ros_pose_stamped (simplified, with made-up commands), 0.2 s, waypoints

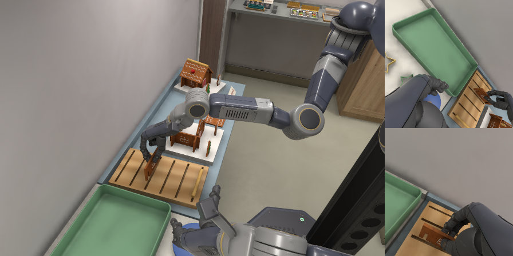R 639 71 90, 5 24 -97, 98 -21 0, 2, tips 15 39 124, 23 56 125, 6 56 125, -10 42 56, -22 42 51. L 490 315 225, 13 -92 -37, -66 -36 66, 96, tips 15 12 123, 21 -106 124, 4 -106 125, -13 -107 122, -28 -104 102. Base. Camera 492 633 722, 4 -75 -66, -99 -10 5
right_pose: {position: {x: 0.6391, y: 0.0707, z: 0.0900}, orientation: {x: -0.773, y: -0.622, z: -0.095, w: 0.078}}
right_gripper: {position: 0.0017}
right_thumb: {thumb_x: 0.0150, thumb_y: 0.0393, thumb_z: 0.1242}
right_index: {index_x: 0.0233, index_y: 0.0561, index_z: 0.1251}
right_middle: {middle_x: 0.0063, middle_y: 0.0560, middle_z: 0.1253}
right_ring: {ring_x: -0.0101, ring_y: 0.0420, ring_z: 0.0563}
right_little: {little_x: -0.0218, little_y: 0.0416, little_z: 0.0508}
left_pose: {position: {x: 0.4905, y: 0.3152, z: 0.2250}, orientation: {x: 0.786, y: -0.258, z: 0.249, w: 0.503}}
left_gripper: {position: 0.0960}
left_thumb: {thumb_x: 0.0150, thumb_y: 0.0120, thumb_z: 0.1231}
left_index: {index_x: 0.0211, index_y: -0.1057, index_z: 0.1242}
left_middle: {middle_x: 0.0040, middle_y: -0.1062, middle_z: 0.1253}
left_ring: {ring_x: -0.0126, ring_y: -0.1069, ring_z: 0.1216}
left_little: {little_x: -0.0282, little_y: -0.1044, little_z: 0.1022}
base: {forward: 0.0000, left: 0.0000, turn_left: 0.000}

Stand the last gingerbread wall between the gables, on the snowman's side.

right_pose: {position: {x: 0.6341, y: 0.0604, z: 0.1021}, orientation: {x: -0.808, y: -0.577, z: -0.098, w: 0.073}}
right_gripper: {position: 0.0000}
right_thumb: {thumb_x: 0.0160, thumb_y: 0.0497, thumb_z: 0.1208}
right_index: {index_x: 0.0224, index_y: 0.0513, index_z: 0.1233}
right_middle: {middle_x: 0.0064, middle_y: 0.0513, middle_z: 0.1237}
right_ring: {ring_x: -0.0096, ring_y: 0.0408, ring_z: 0.0572}
right_little: {little_x: -0.0214, little_y: 0.0416, little_z: 0.0507}
left_pose: {position: {x: 0.4900, y: 0.3152, z: 0.2250}, orientation: {x: 0.787, y: -0.259, z: 0.248, w: 0.503}}
base: {forward: -0.0004, left: 0.0002, turn_left: 0.000}
